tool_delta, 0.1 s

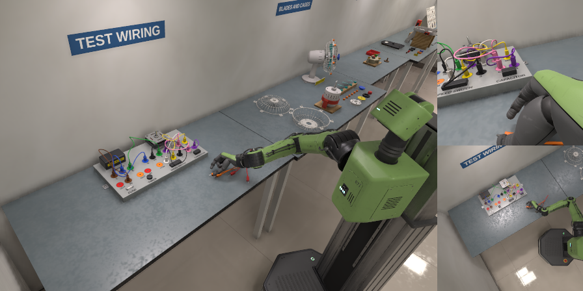R 57 926 1023, -66 73 -20, -33 -4 94, 14, tips 15 26 125, 15 68 125, 6 43 74, -10 40 66. Base. Camera 957, 5 61 79, 100 -9 0

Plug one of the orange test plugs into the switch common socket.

R498501517503501502501t500500500i500501500m500500500r500500499 B500500500
